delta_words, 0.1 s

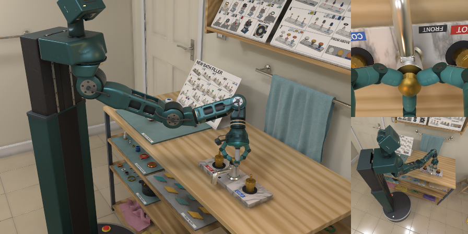R 253 806 1286, 0 100 0, 6 0 100, 20, tips 0 -18 135, 17 10 134, -16 9 134. Base. Camera 899, 1 42 91, 100 -1 0

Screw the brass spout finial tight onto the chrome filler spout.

R right 1 up 2 away 1 cw 16 close 15t500506496i492495494m509495494 B500500500
